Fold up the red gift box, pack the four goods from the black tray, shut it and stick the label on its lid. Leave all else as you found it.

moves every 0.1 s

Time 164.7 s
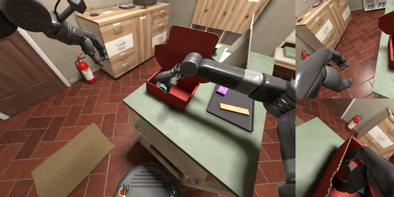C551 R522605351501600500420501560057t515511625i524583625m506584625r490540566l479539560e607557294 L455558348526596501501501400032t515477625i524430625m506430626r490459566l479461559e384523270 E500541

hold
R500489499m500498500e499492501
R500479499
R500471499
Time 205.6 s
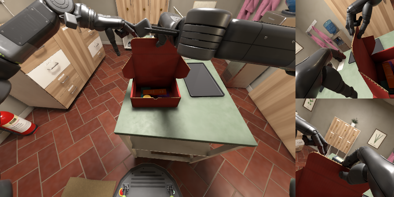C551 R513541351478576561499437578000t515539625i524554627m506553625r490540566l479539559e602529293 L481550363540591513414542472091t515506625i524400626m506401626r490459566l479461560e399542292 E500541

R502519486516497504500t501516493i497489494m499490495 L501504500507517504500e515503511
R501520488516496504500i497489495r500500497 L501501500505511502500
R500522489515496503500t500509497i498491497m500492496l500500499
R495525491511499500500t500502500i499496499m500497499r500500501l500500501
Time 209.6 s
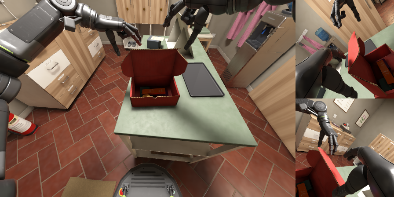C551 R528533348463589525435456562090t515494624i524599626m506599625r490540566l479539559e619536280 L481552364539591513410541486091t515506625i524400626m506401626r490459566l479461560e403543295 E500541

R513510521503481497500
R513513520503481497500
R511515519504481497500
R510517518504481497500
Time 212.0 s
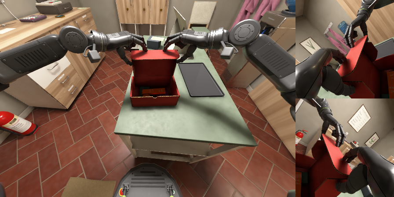C551 R530557359451582529424444532063t513510625i524588626m506589625r490541560l479540554e619558283 L491558357546582533427557461072t513495625i524408626m507409625r490459560l478460555e390544285 E500541

R499501499 Lt502496500i500503500m500503500
Rt502503500m500498500
R499501499r499500499l500500499 Lt502496500
Rt502501500i500499500 Lm500503500
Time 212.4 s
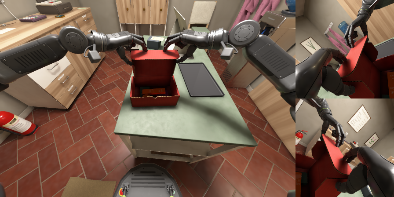C551 R530557359451582529424443532062t514511625i524588625m506589625r490541560l478540555e619558283 L491558357547582533428557461071t513495625i524409626m507409625r490459561l478460555e390543285 E500541

Rt502499500i499500500m500499500 Lt502496500
R499503495500499501500t501500500i499500500 L501502495500502499500
R500505488501495504500t500501500i500499500m499500500r501500501l500500501 L500504488502505497500
R501508482502492505500t500501500i500501500m500501500 L500508482502508495500t502495500i500503500m500504500
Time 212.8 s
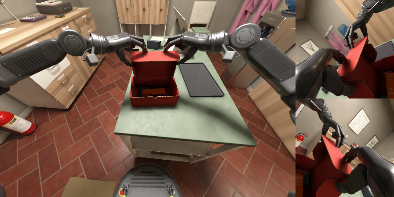C551 R531558356447580528425440528064t513510624i523589625m506589625r490541560l478540554e620560281 L491559354551580533428560465070t514494625i524409626m506410625r490459561l478460555e389546284 E500541

R501510480502490506500 L500510480502510495500
R501512480501489505500t501500500 L500512480502511495500
R500513481501488505500 L500514481501512496500i500503500
R500514483500487504500i500499500 L500515483500513496500
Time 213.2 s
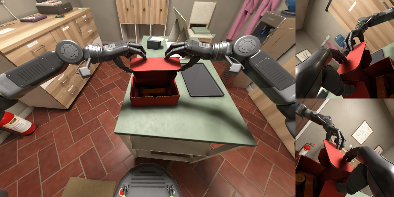C551 R531562348437574522427434515067t513508624i523590625m506591624r491541560l478540555e622568278 L491562346561575527428566478068t514493625i524411625m507409625r490459561l478460555e386557282 E500541

R500515484500487503500 L501517484500514497500
R500516485499486502500 L501518486500514499500
R500518486499486500500e495509503 L501519487499514500500e505517502
R500518488499486499500i500501501e494506505 L500519488499514502500
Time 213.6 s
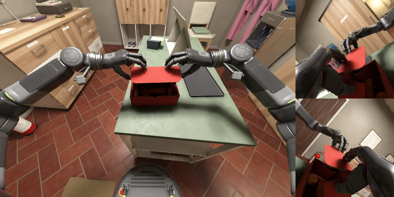C551 R532568342432573509427432502068t513508624i523590625m507592625r491541560l478540555e620573278 L491568340567573515428568492067t515493625i524412625m507409625r490459561l478460555e388567281 E500541

R500518489500486498500t501502501 L500519489499514503500t500499500i499500500m499504500r500500502l500500502
R500518489500486497500i500501500m499498501 L500519489500514504500t500502500i500499500m499502501r500499503
R500518489500486495500 L500520490500514504500t500503500i500498500r500499503l500500503
R504510492500489496500t502497499i500499499m500499500r499499506l501499505 L501516493500511504500r500500502
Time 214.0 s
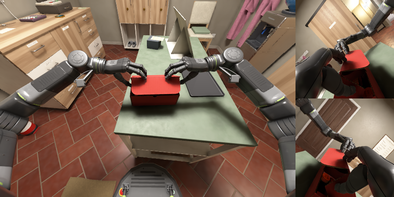C551 R532576337435576497425435488069t514507625i523591626m506591625r491541561l478540555e617576280 L491576335565576503424565506071t515496625i524411625m506409625r490458564l478460558e390571283 E500541

R512496496500494498500t502500500i500501500m500498500r499499505l501499504 L501508496i500499500m500502500r500500502
R516485498499501498500t501505500i500499501m500497500r499500502l501499502 Li500501500m500501500r500502502l501501502
R513484498496510496500t500498500i500501500m500501500r500500501l500500501 L500500498500501501500t500494500i500503500m500503500r500501501l501501501
R507487498494515495500m500501500 Lt500492500i500504500r500501498l501500499
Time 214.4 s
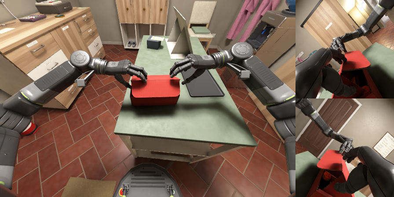C551 R537572337438578498422438494068t515507625i523590626m506590625r490540565l479539559e619573279 L491577335564577500423564508071t516496625i524412625m505409626r490460566l479461559e392572284 E500541

R503489497492517495500i500500499l500500501e517484485 Ll500500497
R499488497492517494500r500500501 Lt500493500i500504500m501505499r500500497
R496488497493518494500 L500499499r500500497l500500498
R493490497493518494500 Lr500500497l501499498
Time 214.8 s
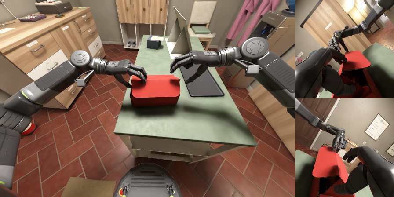C551 R537568336445583503419445520072t515503625i523590625m506590625r490540566l479539560e625566273 L491577335564577500424564508066t516494624i524414625m506411625r490460562l478460556e392571284 E500541

R491492497493517494500 L500499499500500500500t499496500m501504500r500499498l501499498
R489493496493517494500 Lt499497500
R488494496494517495500 Lt499498500i499501500m501502500r500499500
R488495496494517495500 Lt499499500r500500501l500501501
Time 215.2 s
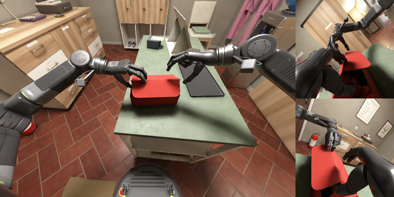C551 R533566335453588507422455544072t515503625i523590625m506590625r490540566l479539560e628559271 L491577335564577500424564508066t516494624i524414625m506411625r490459560l479459555e392572284 E500541

R488496497493517495500 Lr500500502l500501502
R488497497493518494500 Lr500500502
R487498497493518494500e495480508 Lt500499500r500500502l500500502
R487498497493517494500e492480511
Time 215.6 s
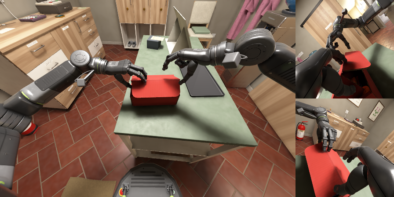C551 R528565335462592509433466565072t515503625i523590625m506590625r490540566l479539560e627552273 L491577335564577500424564508067t516495624i524414625m506411625r490459563l479460557e392572284 E500541

R487499497493517495500 L500500499r500500502
R487499497493518495500 Li501500500m500501500
R487500497493518495500 Ll501500501
R488499498493518494500
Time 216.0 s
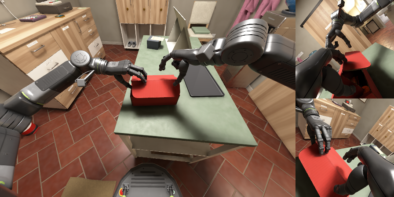C551 R524566334471595508449478583072t515503625i523590625m506590625r490540566l479539560e622546279 L491577335564577500424564508068t516495624i524414625m506411625r490459564l479460558e392572284 E500541

R488500498493517494500 Li499500500
R488500498493517494500
R488502498493517494500
R488502498493518494500 Li500501500
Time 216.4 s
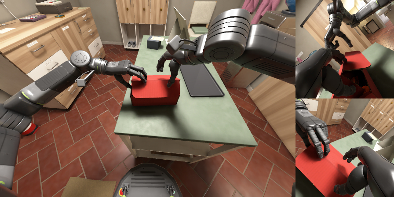C551 R520566333480598504466489593072t515503625i523590625m506590625r490540566l479539560e613540287 L491577335564577500424564508068t516495624i524413625m506411625r490459565l479460558e392572284 E500541

R488502499493518494500e473481518 Lt499499500
R488503499493517494500
R489504499493517494500
R492506498495513496500
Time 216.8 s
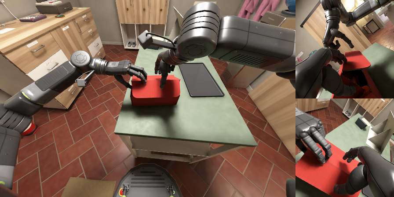C551 R515568333489599498492501600072t515503625i523590625m506590625r490540566l479539560e601533294 L491577335564577500424564508068t516495624i524413625m506411625r490459565l479460558e392572284 E500541

R496509499497507498500
R500512499
R501513499
R501509499
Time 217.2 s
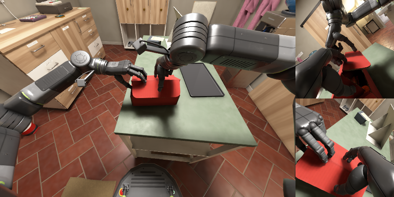C551 R514573333490599496496503600072t515503625i523590625m506590625r490540566l479539560e598534296 L491577335564577500424564508068t516495624i524413625m506411625r490459565l479460558e392572284 E500541

R501504499
hold
hold
L494492499
Rm501500500 L488484502500500501500
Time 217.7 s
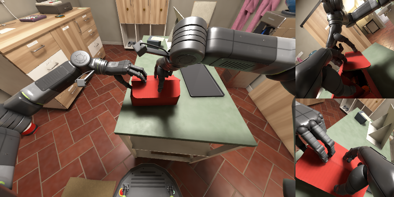C551 R514574333490599497496503600072t515503625i523590625m506591625r490540566l479539560e599535296 L491577335564577500423564508068t515496624i524414625m506412625r490459565l479460558e392571284 E500541

L489477517502498506500t500499500
L497476533503496512500t500503500i500495500m500497500e516469522
L508483544503495516500t500508500i500490500m500491500r500500501l500500501e528465530
R501500499 L516492546504495518500m500492500e537467532
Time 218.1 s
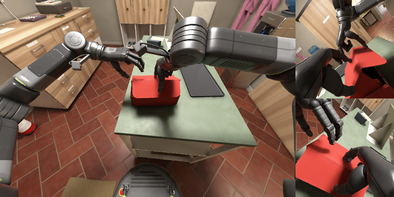C551 R515574333490599497496503600073t515503625i523590625m507591625r490540566l479539560e599535296 L488570344556583504417555507070t515496624i524412625m506411625r490459565l479460558e397561291 E500541

L524504544504495518500m500495500l500501501e543474531
Rm499499501 L529511540504495517500e546478528
L532520536504495517500e548483524
R500499499 L533525531505495517500e548486520
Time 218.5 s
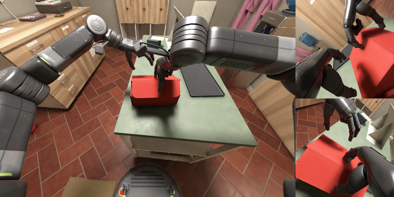C551 R514574333490599497496503600073t515503625i523590625m507591625r490540566l479539560e599534296 L497573363531594511405531503084t515503624i524404625m506404625r490459566l479461559e415552302 E500541

R498500500501500500500 L532532524505495517500
R495501501502500500500 L528537516504495516500
R493502501503500500500m500499500 L517533507503497510500
R493502501503500500500 L507526499502498504500
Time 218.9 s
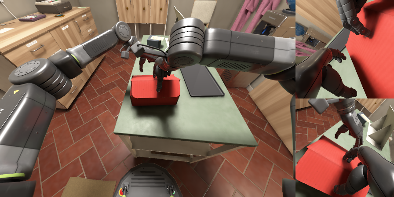C551 R513574333490599499496500600072t515503625i523590625m506591626r490540566l479539560e597534297 L507587371510598517401511498084t515503624i524404625m506404625r490459566l479461559e429550306 E500541

R493502501503500500500 L500521494
R492502501504500500500 L499519493
R495503502507500501500e498501501 L500513495
R498506503510500501500e503501499
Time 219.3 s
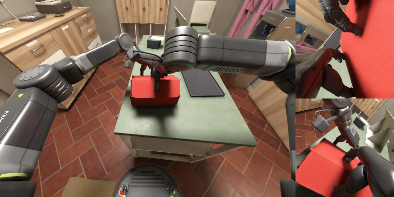C551 R510576334489599505496494600073t515502624i523590625m506590626r490540566l479539560e596535298 L507594370510598518401511497084t515503624i523404625m506404625r490459566l479461559e427554306 E500541

R501507504511500501500m500500499e503504499
R500508505509500500500
R500508508505500500500m500501500
R499507511
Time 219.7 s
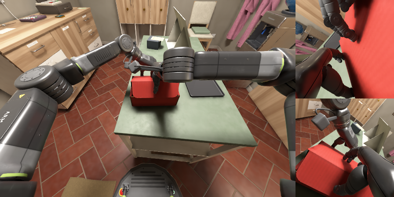C551 R510579338489598517496483598074t515502624i523590625m506590625r490540566l479539560e596537298 L507595370510598518401511497084t515503624i523404625m506404625r490459566l479461559e427554306 E500541

R500506512498500500500t500502500 Li502500500
R499505512496500500500t500503500
R500503508496500500500t500504500
R500501503499500500500t500505500
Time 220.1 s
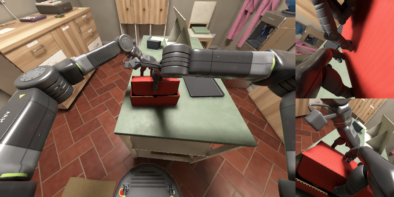C551 R510581342489599512496487599076t515499624i523590625m506591626r490540566l479539560e595539299 L507595370510598518401511497084t515503624i523404625m506404625r490459566l479461559e427554306 E500541

R500501498503500500500t501506501 Li502501501
R500503495506500500500t501507501
R501504493507500500500
R501504492506500501500
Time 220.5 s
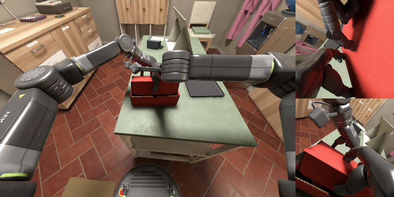C551 R510582341489598518495482598074t516502624i523590625m506592626r490540566l479539560e596540299 L507595370510598518401511497084t515503624i524403626m506404625r490459566l479461559e427554306 E500541

R500504492504500501500t500505500
R500504493503500500500
R500503495m500497499
Rt499505500 Li501502500
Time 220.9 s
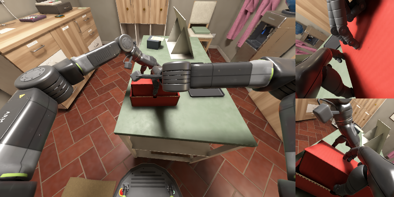C551 R510584339488597522495477597074t516503624i524591625m506594625r490540566l479539560e597541298 L507595370510598518401511497084t515503624i524404626m506404625r490459566l479461559e427554306 E500541

Rm500495500
Rm500495500
Ri500499501 Li501501500
R499499497498501500500t499504501m500494500
R499497495493501500500r500500499
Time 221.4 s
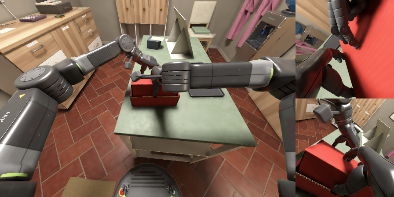C551 R510583338489597521496478598075t515503624i524592626m506594625r490540566l479539560e596541299 L507595370510598517401511497084t515503624i524404625m506404625r490459566l479461559e427554306 E500541

R500496494489501500500i500498500m500493500
R500495494488501500500m500492500e497493500 Li500501500
R500499493491501499500t499504500m500491500e498493500 Li499500500
R500506492497500499500i500498500r500500501 Li499499500
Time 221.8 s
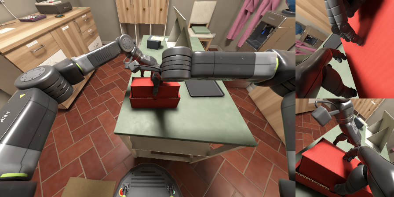C551 R510582336489599509497491600072t515504625i524590626m507593625r490540566l479539560e595538298 L508595370510598518401510497083t515503624i524405626m506404625r490459566l479461559e427554306 E500541

R500511492501500500500m499491501
R500513493t500502500i501500500m499491501
R500512495i500501500m499490501
R500511496t500501500m499490500
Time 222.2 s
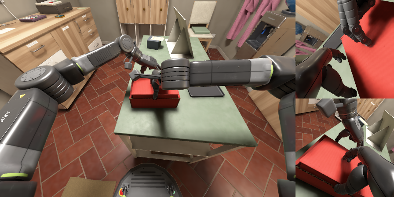C551 R510587334489599511497488599072t514504625i524590626m506591626r490540566l479539560e596540299 L508595370510598518401510497084t515503624i524404626m506404625r490459566l479461559e427554306 E500541

R500510497
R500508497t501501499
R500506498 L500493502
R500506498 L499484506
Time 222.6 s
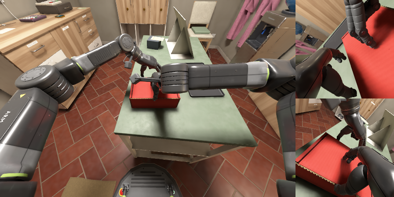C551 R510589334489599511497488599069t515505624i524590626m506588625r490540566l479539560e596542299 L508595370510598518401510497084t515503624i524404626m506404625r490459566l479461559e428554306 E500541

R500505498t501499500m500496499 L498477508
Rm500498500 L496475506e507485501
R500497498t500498501m500499500 L495474503
R500488499m500499501 L493473502
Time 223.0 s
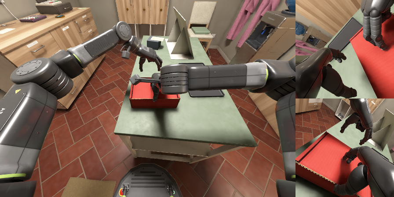C551 R510589333489599511497489599070t515503624i524590626m506586625r490540566l479539560e596542299 L506584373510598518401510497084t515503624i524404626m506404625r490459566l479461559e430549307 E500541

R500479499m500501500 L494479501
R500473499m500504500
R500478499m500505500
L500499499
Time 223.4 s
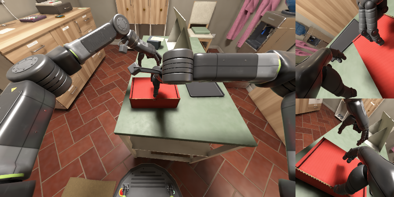C551 R510581334489599510497489599072t515503625i524590626m506590625r490540566l479539560e596538298 L505580374510598518401510497084t515503624i524404626m506404625r490459566l479461559e430547307 E500541

hold
R500499499
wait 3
R499499499
L499498499
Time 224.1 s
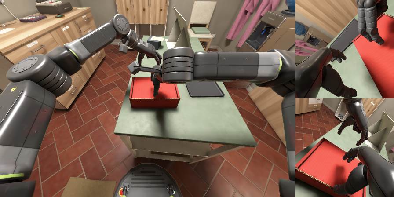C551 R510581334489599510497489599072t515503625i524590626m506591625r490540566l479539560e596538298 L505580374510598518401510497084t515503624i524404626m506404625r490459566l479461559e430547307 E500541

hold
hold
hold
R499490499e499492499 L485489488498493500500t500497500i500502500m500503500
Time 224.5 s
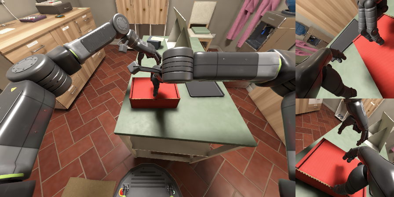C551 R510581334489599510497489599072t515503625i524590626m506591625r490540566l479539560e596538298 L505580374510598518401510497084t515503624i524404626m506404625r490459566l479461559e430546306 E500541

R499480499 L470479476496486499500t500491500i500508500m500509500
R499473498 L458475469495483499500t500488500i500511500m500512500e443484478
R499475498 L457481467495483499500t500488500i500511500m500512500e448485475
R500484499 L458485467494482499500t500488500i500511500m500512500e452486472
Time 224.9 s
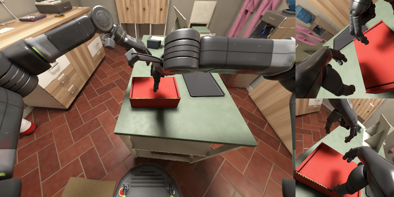C551 R510572333489599510497489599072t515503625i524590626m506591625r490540566l479539560e596532297 L491572363507599514404511476062t515491624i524415626m506415625r490459566l479461559e410540298 E500541

L458486467494482499500t500489500i500512500m500512500
L457487467494482499500t500490500i500512500m500511500
L457489467494483499500t500492500i500506500m500505500
L457489467494483499500t500498500i500505500m500504500
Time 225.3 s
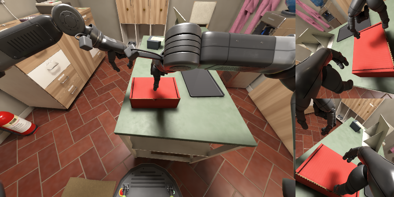C551 R510571334489599510497490599072t515503625i524590626m506591625r490540566l479539560e595532297 L473568350507599508413510452036t515479624i524428626m506428625r490459566l479461559e392538285 E500541

L457489466494483499500t500497500e466495461
L457490466494482499500i499503500
L458491466494482499500t500492499i499505499m500504499r500500498l500499498
L457493467494483500500t500499500i500501500m500501500r500501501l500499500
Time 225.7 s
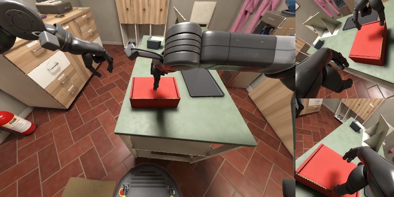C551 R510571334489599510497490599072t515503625i524590626m506591625r490540566l479539560e596532297 L456564336507600502428507431030t515476624i523431625m506431625r490459565l479461559e379537268 E500541

L456495467494483500500i500499500m500499500l500500501
L458500467494483499500
L462505469494483499500i500498500
L476504480496489500500
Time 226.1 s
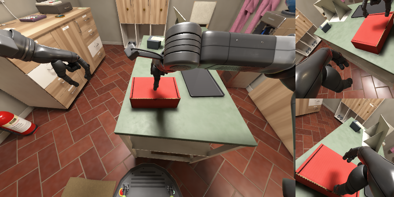C551 R510571334489599510497489599072t515503625i524590626m506591625r490540566l479539560e596532297 L439564323509599496447502415031t515476624i523431625m506430625r490460566l479461560e370542251 E500541

L491501493
R502499500
hold
hold
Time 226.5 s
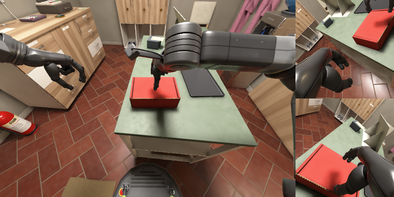C551 R510571334489599510497490599072t515503625i524590626m506591625r490540566l479539560e596532297 L436565321509599495450500413032t515476624i523430625m506430625r490460566l479461560e369543249 E500541

hold
hold
L502498498
hold
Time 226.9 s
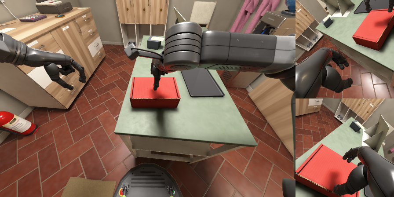C551 R510571334489599510497489599072t515503625i524590626m506591625r490540566l479539560e596532297 L436565321509599495450500414032t515476624i523430625m506430625r490460566l479461560e370543249 E500541

hold
R501498499
hold
hold
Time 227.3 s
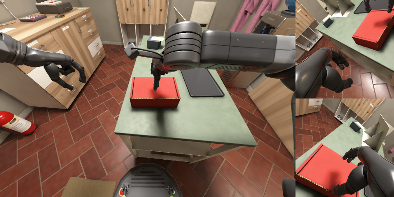C551 R510570334489599510497489599072t515503625i524590626m506591625r490540566l479539560e596532297 L436565321509599495450500414032t515476624i523430625m506430625r490460566l479461560e370543249 E500541

R502499500
R503498504502501501500
R507495513505503503500e507498496
R512491522509504506500e511499493
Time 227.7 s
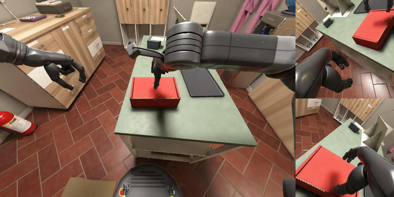C551 R511570336488598513499487599072t515503625i524590626m506591625r490540566l479539560e597532297 L436565321509599495450500414032t515476624i523430625m506430625r490460566l479461560e370543249 E500541

R518486531514505507500e517499490
R525482537517506508500e520499487
R531477542520506509500e525499483
R538472544523505509500e527497479
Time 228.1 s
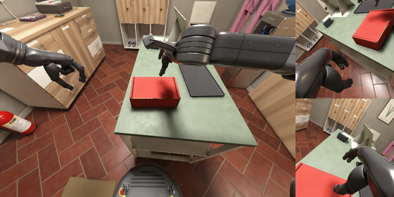C551 R520563352479591535509466593072t515503625i524590626m506591625r490540566l479539560e605531291 L436565321509599495450500414032t515476624i523430625m506430625r490460566l479461560e370543249 E500541

R544472540525503508500e530499476
R550470537526502506500e533503473
R552471529525500503500e532506471
R554476521524498500500e531506468
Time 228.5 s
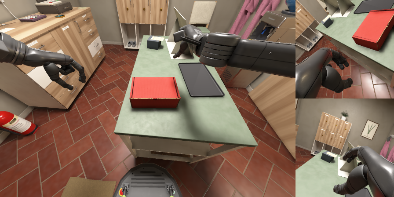C551 R535552367474575561515440579072t515503625i524590626m506591625r490540566l479539560e617531281 L436564321509599495450500414032t515476624i523430625m506430625r490460566l479461560e369543249 E500541

R553483513521496497500e530507466
R551490506518494494500e528509465
R548499500514493492500e525512466
R544508494510493491500e522511466
